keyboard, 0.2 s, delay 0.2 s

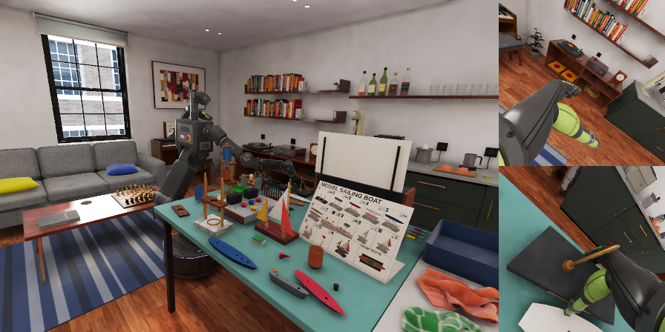R 361 603 1720, 7 99 -11, 70 3 71, 96, tips 15 -15 122, 21 108 123, 4 108 125, -13 107 121, -28 105 102. L -392 139 2516, 88 47 -11, -7 -10 -99, 96, tips 15 12 123, 21 -106 124, 4 -106 125, -13 -107 122, -28 -104 102. Base. Camera 1404, 1 24 97, 100 -3 0

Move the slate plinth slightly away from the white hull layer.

R> thumb 0 -2 -1 index 0 1 0 middle 0 -4 0 ring 0 -2 0 little 0 -2 1
